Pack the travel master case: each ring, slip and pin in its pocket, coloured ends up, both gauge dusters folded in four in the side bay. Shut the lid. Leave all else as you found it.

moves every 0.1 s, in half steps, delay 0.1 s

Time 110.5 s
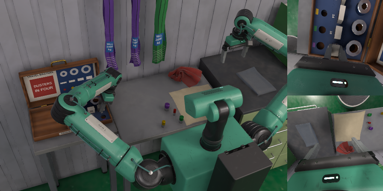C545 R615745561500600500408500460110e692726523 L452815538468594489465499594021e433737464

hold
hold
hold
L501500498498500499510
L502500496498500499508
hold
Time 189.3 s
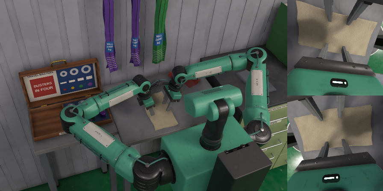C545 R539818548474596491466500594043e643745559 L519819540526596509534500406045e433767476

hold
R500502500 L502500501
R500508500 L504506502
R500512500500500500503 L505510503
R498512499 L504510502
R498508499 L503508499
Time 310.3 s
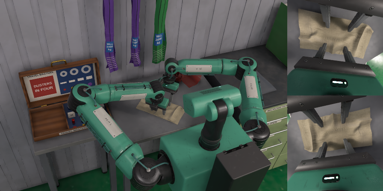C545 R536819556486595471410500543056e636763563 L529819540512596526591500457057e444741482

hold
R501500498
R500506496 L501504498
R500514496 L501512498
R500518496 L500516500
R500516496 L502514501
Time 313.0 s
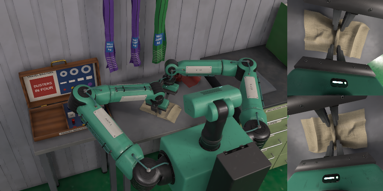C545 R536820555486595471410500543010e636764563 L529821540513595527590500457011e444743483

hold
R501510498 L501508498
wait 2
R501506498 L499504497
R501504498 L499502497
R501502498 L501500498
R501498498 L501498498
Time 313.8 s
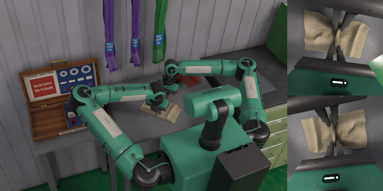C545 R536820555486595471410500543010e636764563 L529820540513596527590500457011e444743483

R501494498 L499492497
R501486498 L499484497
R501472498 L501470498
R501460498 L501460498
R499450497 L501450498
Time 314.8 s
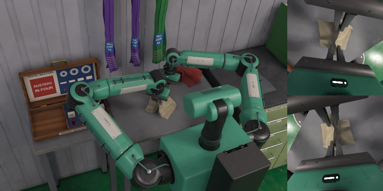C545 R536801555486595471410500543007e636757562 L529801541513596526590500457011e444734478

R499446497 L499448497
R500452500e494474495 L499452497
R501464498 L501462498
R501472498 L501474498
L501486498
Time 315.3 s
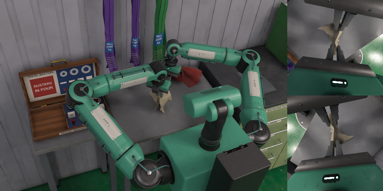C545 R536789555486595471410500543007e635750560 L529789540513596526590500457011e444730476

hold
R499498497
hold
hold
hold
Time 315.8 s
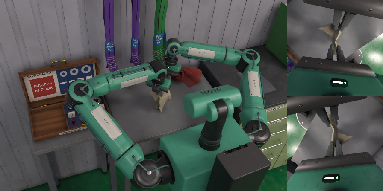C545 R536788555486595470410500543007e635749560 L529788540513596526590500457011e445729475

hold
hold
hold
hold
R496496494500502500500 L496496494500502500500
R491490487500506500500 L488492488500504500500
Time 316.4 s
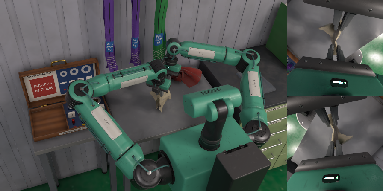C545 R536788555486595470410500543007e635749560 L529788540513596526590500457011e445729475

R481482474500512500500 L476486480500510500500e478500477
R473476463500516500500 L465482471500516500500
R467472456502520501500 L460478464500520500500
R464470455500522500500 L456478462500520500500
R465470453500522500500 L456478462500520500500
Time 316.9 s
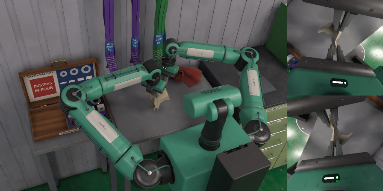C545 R531783548483595473415500553007e632745560 L522784535516596525585500447011e438730468

R465472451500522500500 L456480462500522500500
R464476448500522500500 L457484460500522500500e464516450
R464482448500520500500 L456486457499520502500
R464486448500520500500e466470489 L457490456499520502500
R465488446500522500500 L457492456500522500500
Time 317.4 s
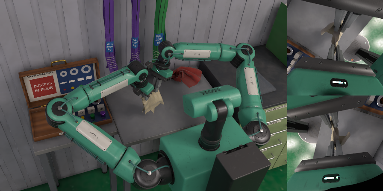C545 R521777535478595477428500569006e624738557 L510780524520596522573500432007e427734454

R465488446500522500500 L457494456500522500500
R465488446500522500500 L457494456500522500500
R465488446499520502500 L458494457498522499500
R467490447499520502500 L459494455498520499500e478522448
R466492449500520500500 L458494457500520500500e482518448
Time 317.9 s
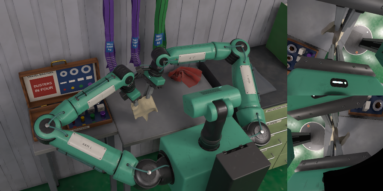C545 R510774521474595481443500582006e615729553 L498778512524595517557500418007e419742440

R464492448502520501500 L457494456499520502500
R462494449502518501500 L454498457499518502500
R461498451500516500500 L456500457500516500500
R463498456500514500500e454476472 L460500462500514500500
R468498461499512502500 L465500466500514500500
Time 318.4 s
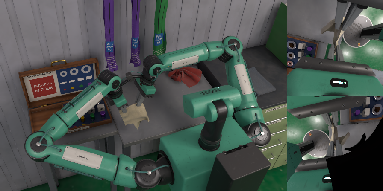C545 R500773507471595487459500591006e603722547 L485778501527595513542500409006e414748424

R479498470499510502500 L474498475500510500500
R488498483 L485498484499506502500
R496498494500502500500 L496498494
R501498498
L503498499
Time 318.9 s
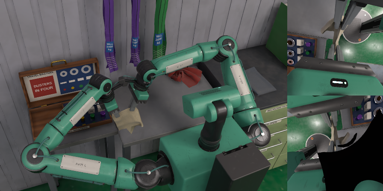C545 R494773500470595489465500594006e596718542 L479778495528596510535500406006e413752417

hold
hold
hold
hold
R505498498 L504498500
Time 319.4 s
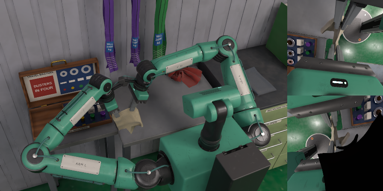C545 R494773500470595489465500594006e596718542 L479778495527596510535500406006e413752417

hold
hold
hold
hold
hold
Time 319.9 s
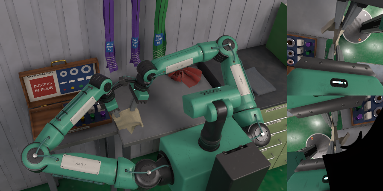C545 R494773500470595489465500594006e596718542 L479778495527596510535500406006e413752417

hold
hold
B500502500
B500509500
B500520500
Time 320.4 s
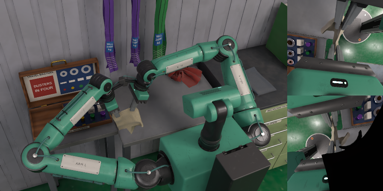C545 R494773500470595489465500594006e596718542 L479778495527596510535500406006e412752417

B500532500
B500542500
B500551500
B500557500
B500562500
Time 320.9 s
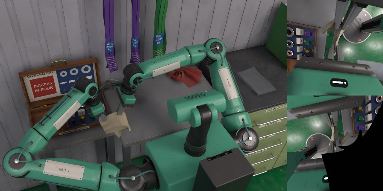C545 R477773493470595489465500594006e579718535 L462778488527596510535500406006e396752410

B500565500
B500567500
B500566500
B500563501
B500558501
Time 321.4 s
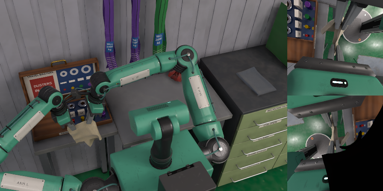C545 R445773479470595489465500594006e547718521 L430778473527596510535500406006e364752396

B500551500
B500542500
B500533500
B500522500
B500511500
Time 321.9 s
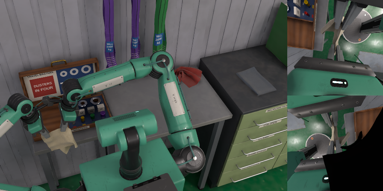C545 R421773469470595489465500594006e524718511 L406778463528596510535500406006e340752386

hold
hold
hold
hold
hold
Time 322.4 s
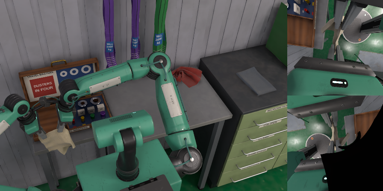C545 R419773468470595489465500594006e521718510 L404778462527596510535500406006e337752385

R503498499 L503498499
hold
hold
hold
hold
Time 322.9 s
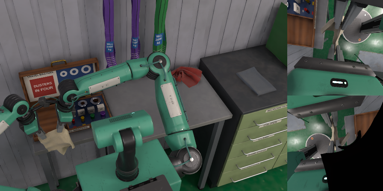C545 R419773468470595489465500594006e521718510 L404778462527596510535500406006e337752384

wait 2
R501498503 L503498503501500498500
R498496508 L500498509503500495500
R497494516499500502500 L499500517505500489500
R494494522 L498502523506500483500
R492492527499500502500 L497502530507500481500
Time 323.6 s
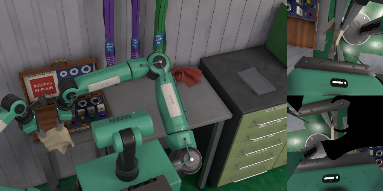C545 R418772470469594488465500594006e521719510 L403778465533594513535500406006e337753384

R488490530 L496500533507500479500
R488490532501500503500 L496500533508500477500
R488490530500500504500 L496500533508500477500
R490490531 L496500533509500480500
R492490532 L496500533509498480500
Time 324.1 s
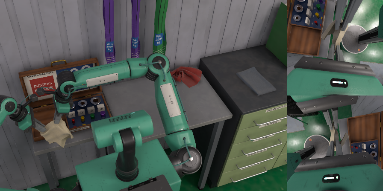C545 R414770479467594488465500594006e521721512 L401779474551584518534500406006e336758383

R490492531499500502500 L496500533508498477500
R488492530498502504500 L496500533508500477500
R489490528 L497498530507500479500e499510506
R493490525501500503500 L496498527506500483500e499506506
R496494518 L498498519506500487500
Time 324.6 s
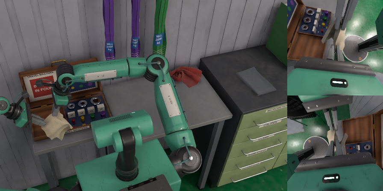C545 R411768487466593487466500594006e520724513 L399779483566571524535500406006e336763384

R497496512 L501498512503500493500
hold
hold
hold
hold
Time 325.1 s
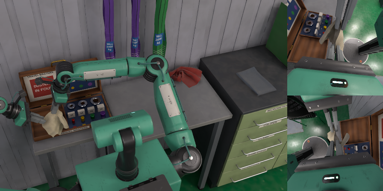C545 R410768489465593488466500594006e520725514 L399779485570567526535500406006e336764385

hold
hold
hold
hold
hold
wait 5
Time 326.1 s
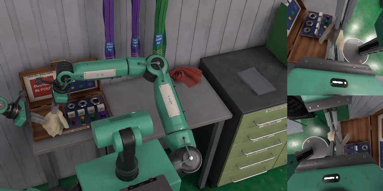C545 R410768489465593488466500594006e520724514 L399779485570567526535500406006e336764385

B500498500
B500491500
B500480500
R508496502499500502500 B500468500
R510496502 B500458500
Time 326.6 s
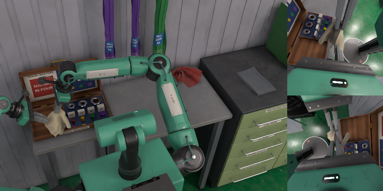C545 R414768491466593488466500594006e524724515 L403779487570567526535500406006e339764386

L506498501 B500450500
B500443500
B500438500
B500435500
B500433500
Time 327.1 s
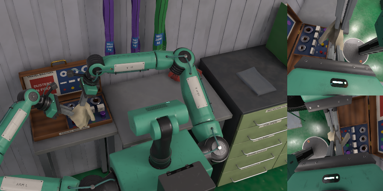C545 R442768503465593487466500594006e549725526 L431779500570567526535500406006e365764397

B500434500
B500437500
B500441500
B500447500
B500456500
